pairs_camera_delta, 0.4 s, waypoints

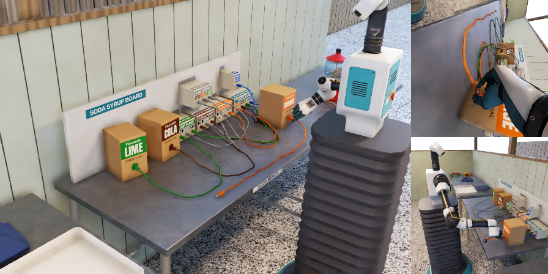R 486 -96 2456, -51 50 70, -63 34 -70, 9, tips 15 30 124, 15 64 125, 7 43 72, -10 43 63, -22 39 58. Base. Camera 1053, 1 -90 -44

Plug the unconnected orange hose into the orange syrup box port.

position x=+0 y=+0 z=+0 grip=-8 thumb thumb_x=+0 thumb_y=+6 thumb_z=+0 index index_x=+1 index_y=-8 index_z=+0 middle middle_x=-1 middle_y=+1 middle_z=+2 ring ring_x=+0 ring_y=-2 ring_z=+3 little little_x=+0 little_y=+0 little_z=+1 | base forward=+0 left=+0 turn_left=+0.0
